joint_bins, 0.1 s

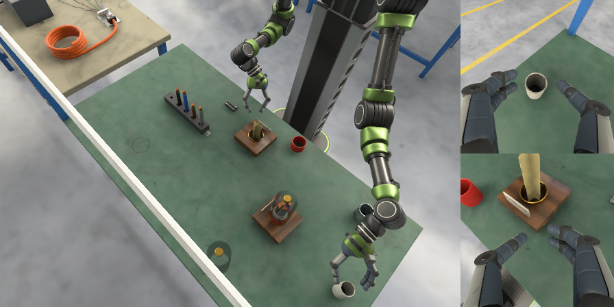R joints -11 -16 120 55 -94 49, 408 -13 63, 49 47 -73, 70 -71 1, 31, tips 0 -25 145, 12 24 147, -12 24 146. L joints 41 36 58 51 -57 54, 710 662 109, 60 48 -64, 63 -78 0, 64, tips 0 41 145, 12 -40 146, -12 -40 146. Torso joints 661. Base. Camera 1062 469 1039, -37 -35 -86, -72 69 3

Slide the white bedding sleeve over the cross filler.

128 128 128 128 128 128 63 128 128 128 128 128 128 128 128 128 128 128 128 128 128 128 129 128 128 128 128 128 128 128 128 128 128 128 128 128
